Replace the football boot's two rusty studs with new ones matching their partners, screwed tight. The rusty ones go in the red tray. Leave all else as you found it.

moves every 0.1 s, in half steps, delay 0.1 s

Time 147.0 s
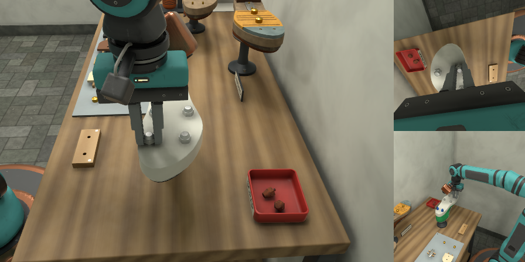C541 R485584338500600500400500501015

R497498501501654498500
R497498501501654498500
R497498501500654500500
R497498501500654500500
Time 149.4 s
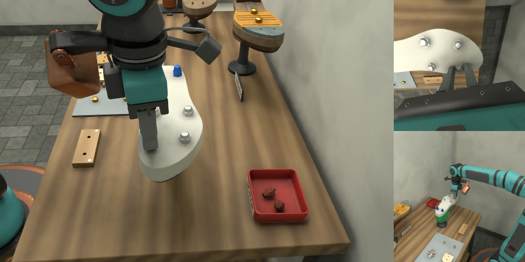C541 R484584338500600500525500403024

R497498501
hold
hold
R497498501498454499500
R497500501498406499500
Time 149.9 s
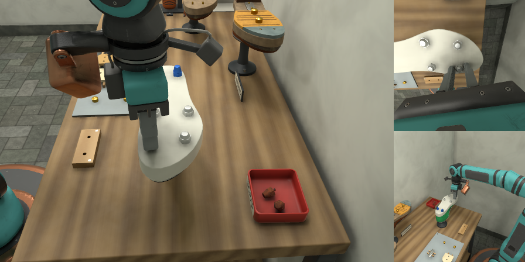C541 R485584338500600500524500403024

R497500501500366500500
R497500501500352500500
R500498500500348500500
R499498502500348500500
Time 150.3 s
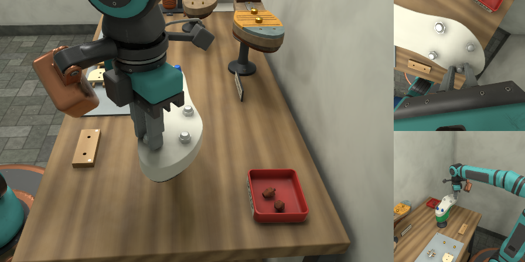C541 R484584338500600500573500432024

R497496501500346500500
R497498501500346500500
R497498501498346499500
R498498499498346499500
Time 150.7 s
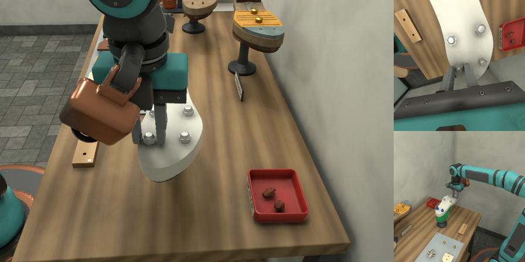C541 R485584338500600500600500498024

R497498501500346500500
R498498499500346500500
R497498501500346500500
R497498501500346500500
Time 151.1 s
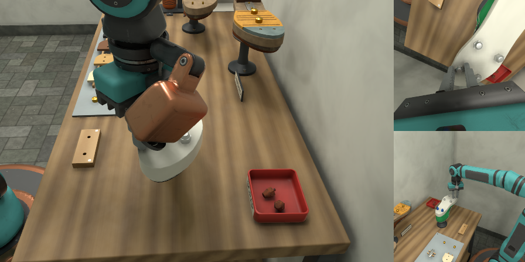C541 R485584338500600500561500580024

R497498501500346500500
R498498499500348500500
R498498499500348500500
R498498499500348500500
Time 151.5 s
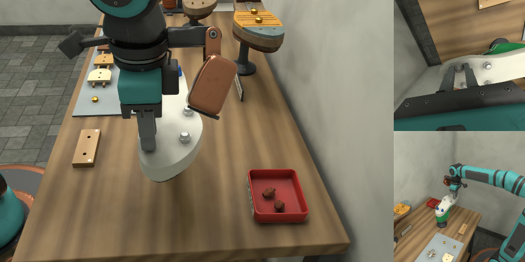C541 R484584338500600500492500600024

R499496502500346500500
R499498502502346501500
R499498502502346501500
R498498499502346501500
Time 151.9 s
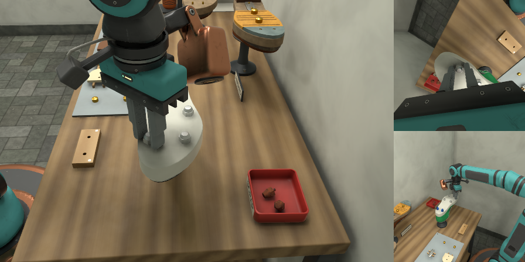C541 R485584338500600500415500552024

R498498499500346500500
R497498501500350500500
R497498501500368500500
R497498501500394500500
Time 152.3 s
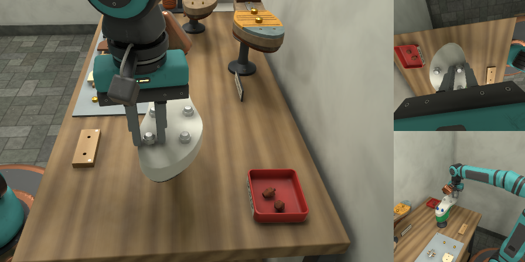C541 R485584338500600500404500472024

R498498499500432500500
R497498501500464500500
hold
R499498502500496500476
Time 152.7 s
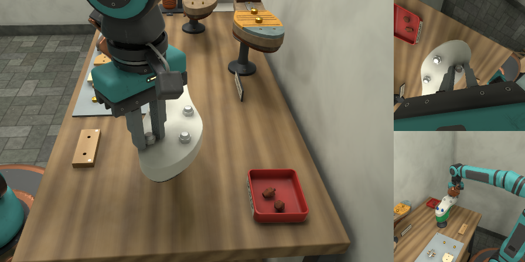C541 R484584338500600500427501432024

hold
hold
hold
hold
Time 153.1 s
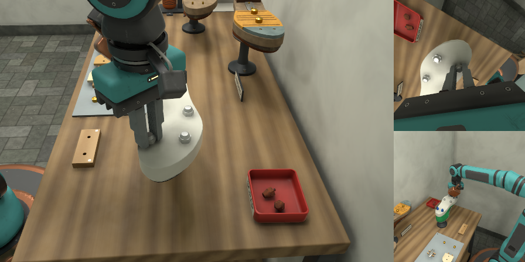C541 R484584338500600500428500430015

hold
R498498499500546500500
R498498499500594500500
R498498499500632500500
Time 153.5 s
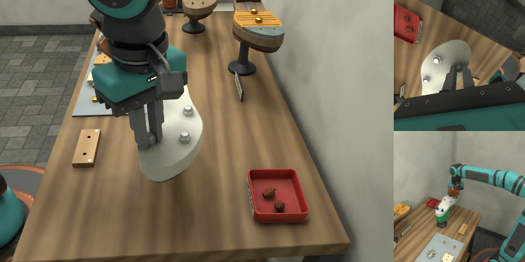C541 R484584338500600500422500438015

R498496499500648500500
R498496499500652500500
R498496499498654499500
R498496499498654499500
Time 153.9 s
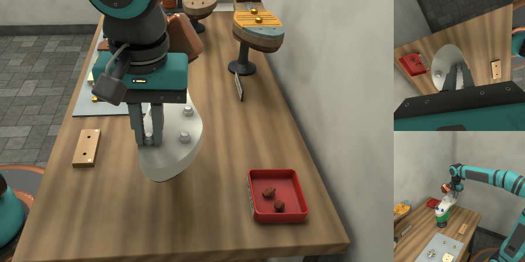C541 R485584338500600501401500511015

R497496501498654499500
R497496501498654499500
R497496501498652499500
R497496501500652500500
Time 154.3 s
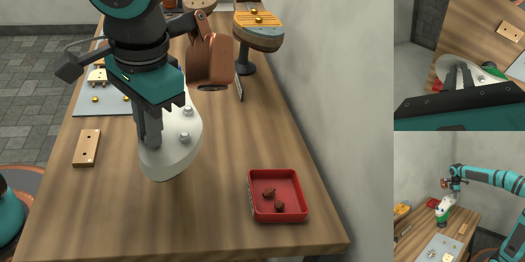C541 R485584338500600500442500581015

R497496501500654500500
R497496501500654500500
R497496501500654500500
R497496501500654500500
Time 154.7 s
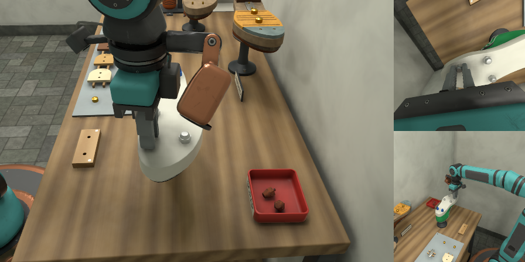C541 R485584338500600500521500598015

R497496501500654500500
R497496501500654500500
R497496503500654500500
R497496503500654500500
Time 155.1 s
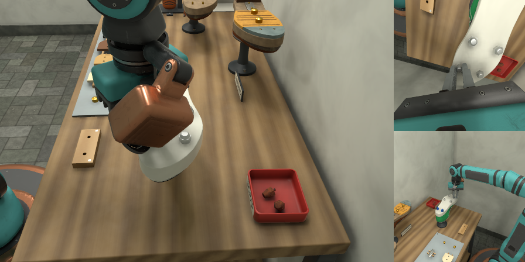C541 R485584337500600500581500558015

R497496503500654500500
R497496503500654500500
R497496503502654501500
R498496504502654501500
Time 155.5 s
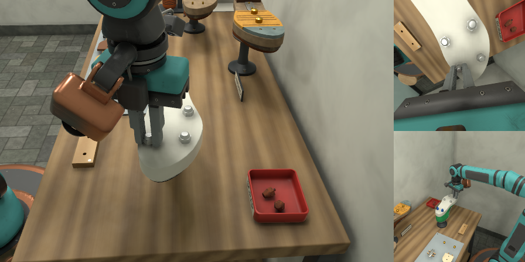C541 R485584337500600499595500469015

R499496502503650499500
R499496502501630498500
R499496502501606498510
R499496502501568498509
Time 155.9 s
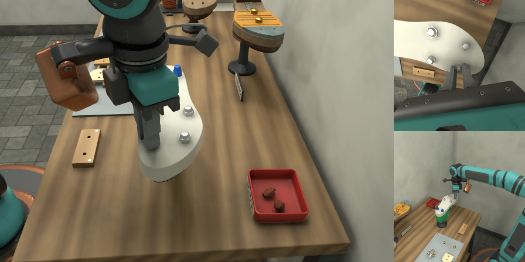C541 R484584338500600500545500411015

hold
hold
hold
hold
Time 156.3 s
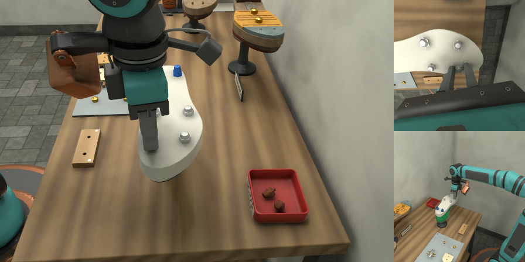C541 R485584338500600500525500403024

R497498501500500500500
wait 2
R497498501500464500500
R498498499500426500500
R498498499500386500500
R500498500500364500500
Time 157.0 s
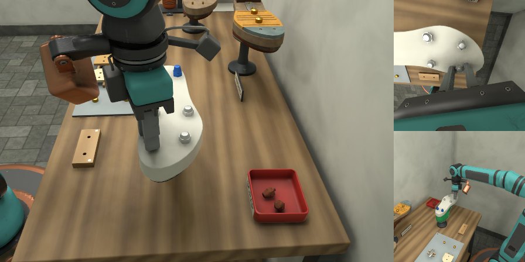C541 R484584338500600500538500407024

R499498502500352500500
R499498502500348500500
R497498501498346499500
R497498501498346499500
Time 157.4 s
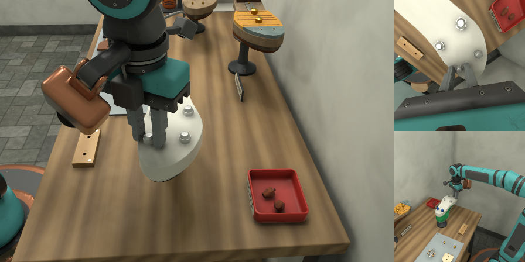C541 R485584338500600501595500469024

R497498501498346499500
R497498501500346500500
R497498501500348500500
R498498499500348500500
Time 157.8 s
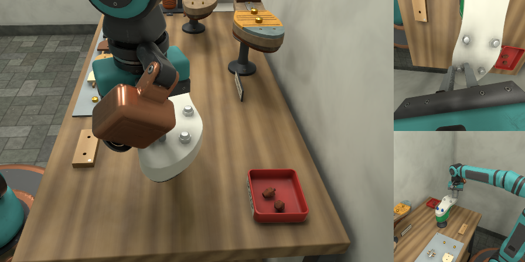C541 R485584338500600500587500550024

R498498499500346500500
R498498499500346500500
R497498501500346500500
R497498501500346500500
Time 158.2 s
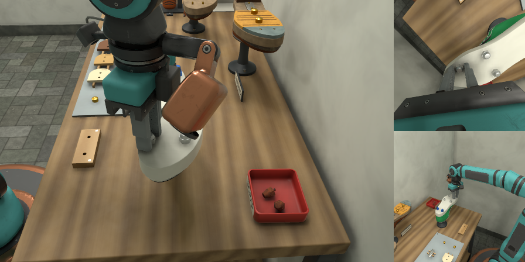C541 R485584338500600500522500598024

R497498501500346500500
R497498501500348500500
R497498501500354500500
R497498501500364500500
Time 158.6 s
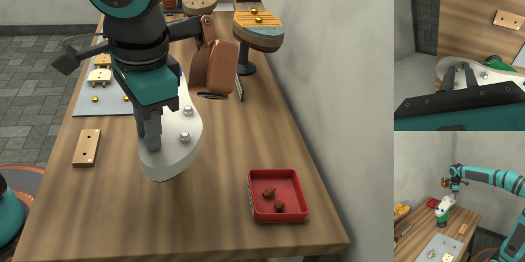C541 R484584338500600500442500582024

R498498499500386500500
R500498500500414500500
R500498500502448501500
R499498502502474501500
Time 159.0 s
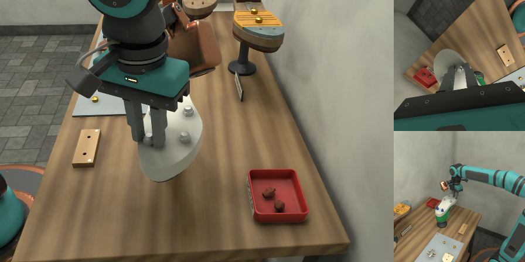C541 R485584338500600499406500534024

hold
R497498501500498500476
hold
hold
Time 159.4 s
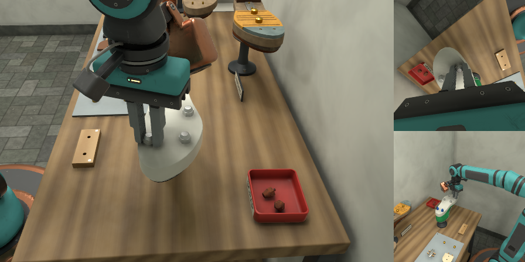C541 R485584338500600500404500527015

hold
hold
hold
R497498501500518500500
R497498501500540500500
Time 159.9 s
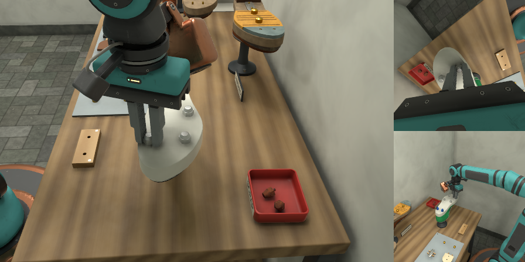C541 R485584338500600500404500528015

R497498501500566500500
R497498501500588500500
R497498501500612500500
R497498501500632500500
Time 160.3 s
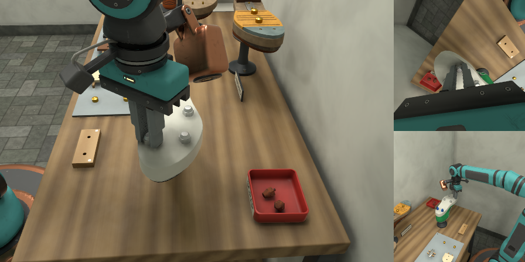C541 R485584338500600500419500559015

R497498501500644500500
R497498501500650500500
R497498501500652500500
R497498501498654499500
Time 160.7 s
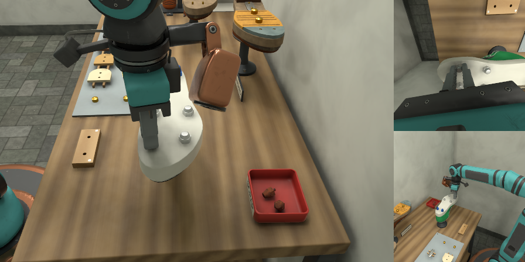C541 R485585338500600501483499599015

R497498501498654499500
R497496501500654500500
R497496501500654500500
R497496501500654500500
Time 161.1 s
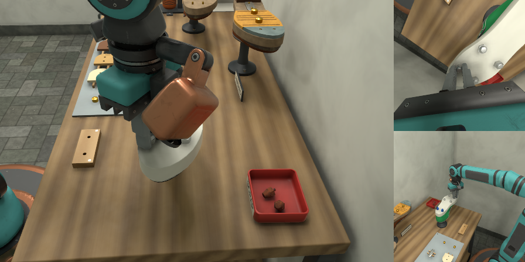C541 R485585338500600500562500579015

R497496501500654500500
R497496501500654500500
R497496501500654500500
R497496501500654500500
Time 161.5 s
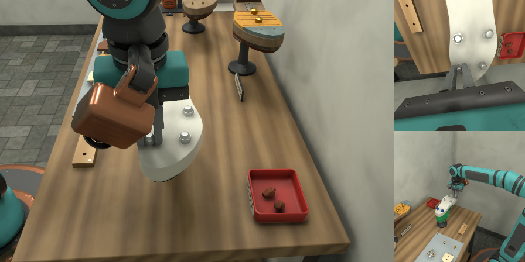C541 R485585337500600500600500507015

R497496501500654500500
R499496502500652500500
R499496502501642498500
R499496502501628498500
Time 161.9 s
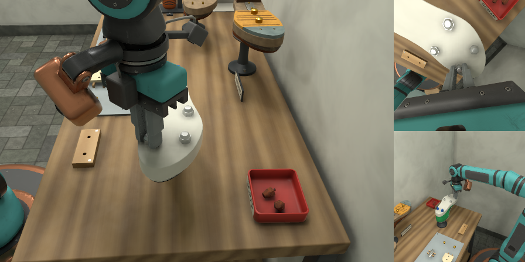C541 R484585338500600500572500431015

R499496502501608498500
R499496502501590498500
R499496502501570498500
R497496501500554500500
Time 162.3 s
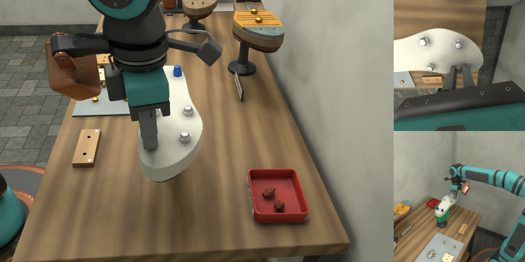C541 R485585338500600500523500403015

R497496501500536500500
hold
hold
hold
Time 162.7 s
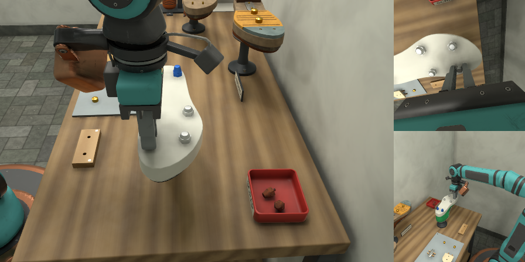C541 R485585338500600500505500400016

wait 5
R497494501
hold
hold
R497494501500504500511
hold
R497496501
hold
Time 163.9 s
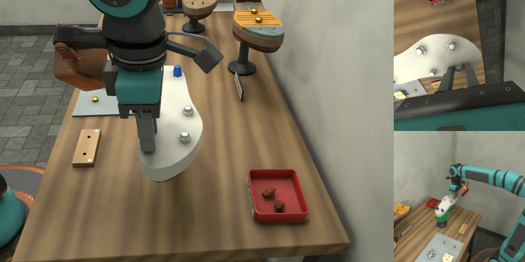C541 R484584338500600500503500400027

R497496501
R497486501
R497468501501500498500
R500448500500500496500
